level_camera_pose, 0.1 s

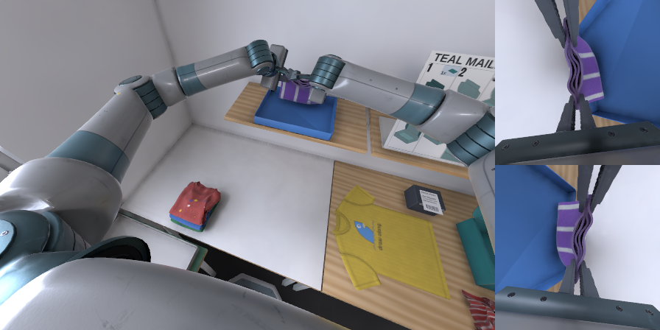R 277 363 659, 30 55 78, 26 -83 49, 11. L 157 363 726, 49 55 68, -26 83 -49, 10. Base. Head 18 52. Camera 1658, 0 79 61, 100 0 0
R569591415530555578526417549011 L539591431549555568474583451010 B500500500 E500500

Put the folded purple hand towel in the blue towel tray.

R568593411528555579526417549005 L538593427547555569475583451006
